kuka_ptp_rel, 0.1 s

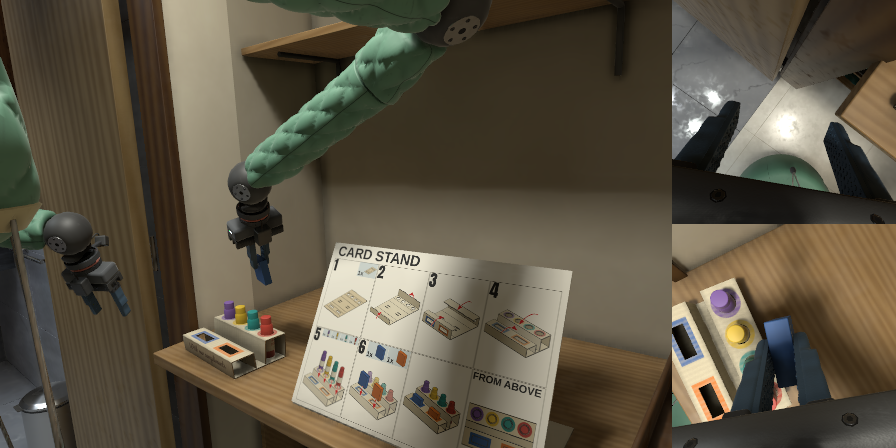R joints 88 20 -122 111 47 -46 39, 656 103 199, 31 32 -89, 93 -32 20, 17. L joints -13 62 -32 135 15 -77 81, 424 361 109, 35 14 -93, 38 -92 0, 71. Torso joints 926. Base. Camera -34 -711 464, 75 63 -18, 63 -77 -6

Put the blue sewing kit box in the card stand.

R: PTP_REL {A1 -1.91, A2 -1.49, A3 -0.36, A4 0.70, A5 -3.69, A6 -1.31, A7 0.71}
R: GRIP(13.9)
L: PTP_REL {A1 -0.04, A2 -0.24, A3 -0.18, A4 -0.37, A5 -0.28, A6 0.24, A7 -0.07}
SET_torso({t1 3.8})
